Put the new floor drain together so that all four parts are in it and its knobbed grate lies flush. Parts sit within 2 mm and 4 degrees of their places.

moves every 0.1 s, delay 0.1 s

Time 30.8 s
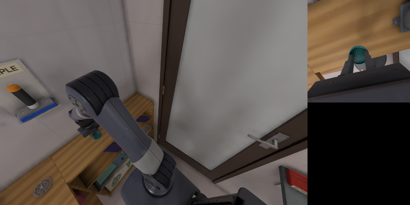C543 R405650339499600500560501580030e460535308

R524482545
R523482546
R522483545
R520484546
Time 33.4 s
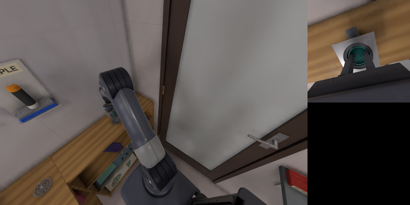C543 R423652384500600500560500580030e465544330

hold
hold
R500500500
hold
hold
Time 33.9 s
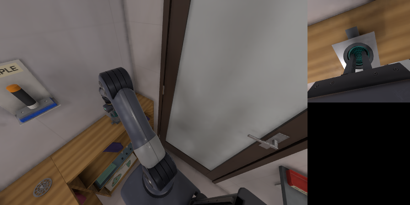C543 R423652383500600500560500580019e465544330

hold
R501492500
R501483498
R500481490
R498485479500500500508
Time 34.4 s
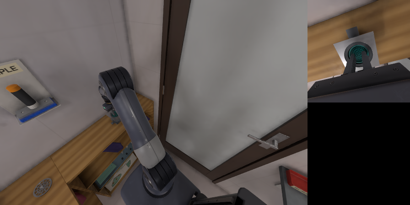C543 R423649383500600500560500580019e466543328

R495491465
R491498454
R486503450
R482504450
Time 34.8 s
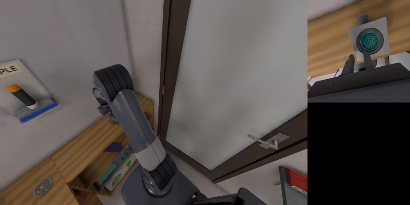C543 R420645369500600500560500580027e467537320

R479503452
R477503453
R475504453
R475504454
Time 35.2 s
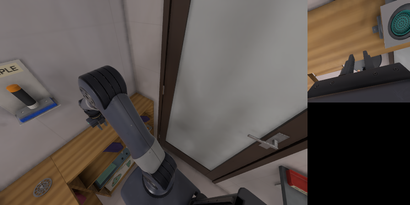C543 R411647348500600501560499580027e463534310

R474504454
R473503455
R472503455
R472503455
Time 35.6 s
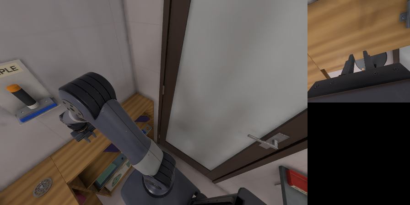C543 R399649328501600501560499580027e457535302

R472504455
R471504456
R471504457
R471503457
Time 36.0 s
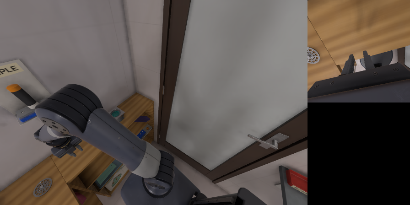C543 R386651308501600501560499580027e449539294

R470503458
R468504460
R466504461499500501500
R465503463
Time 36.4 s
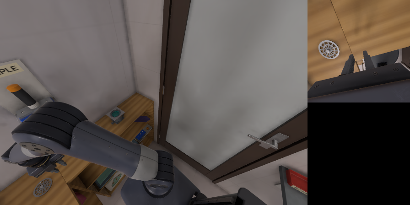C543 R372652290501600501560499580027e440545285

R464504468
R464506473
R475510483
R487511492
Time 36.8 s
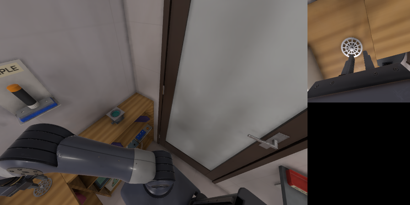C543 R355655275501600500560500580027e430557279

R495507498
hold
R501499500
hold
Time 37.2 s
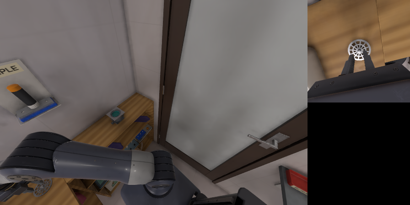C543 R351658273500600500560500580027e427562278

R502500500
R502504500
R502509501
R502513501
R501514501
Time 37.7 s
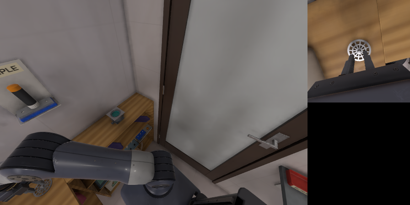C543 R352660273500600500560500580027e426562278

R501512500
R501508500
hold
hold
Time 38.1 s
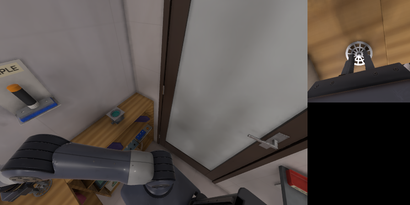C543 R352666273500600500560500580027e425565278

R501499501500500500472
hold
hold
hold
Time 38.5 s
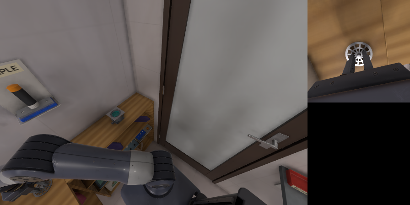C543 R352666273500600500560500580019e425565278

hold
hold
R502498500
R502495500
R501490500
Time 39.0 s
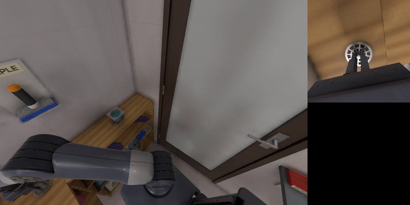C543 R352666273500600500560500580012e425565278

R501486500
R501484500
R501486500
R501490500
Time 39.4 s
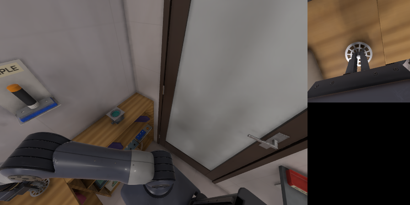C543 R352660273500600500560500580012e426562278

R501495500
R501497500
hold
hold
R505492503
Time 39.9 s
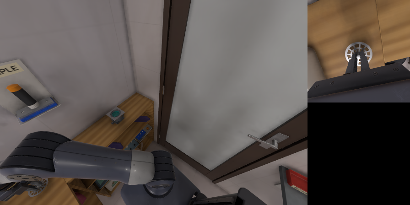C543 R352659273500600500560500580012e427561278

R512486507
R524486515
R535490523
R540491532
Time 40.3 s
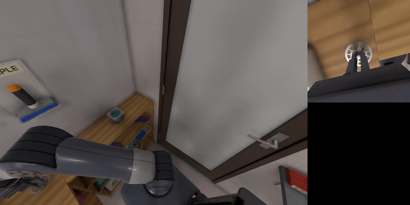C543 R357655277500600500560500580012e431555280

R539492537
R537493540
R535493541
R533492542
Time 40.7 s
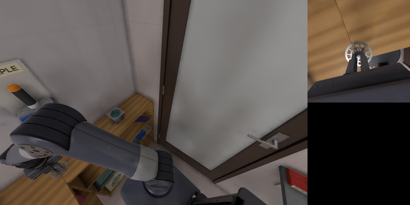C543 R374652292500600500560501580012e442544287

R532492543
R532493545
R531493545
R530492546501500500500
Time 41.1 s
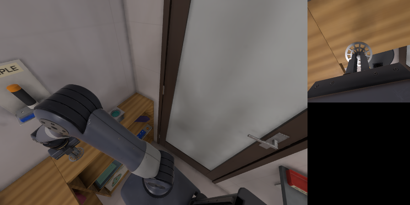C543 R388649311500600499560501580012e452537295

R530492545
R529493545
R529493546
R529493547
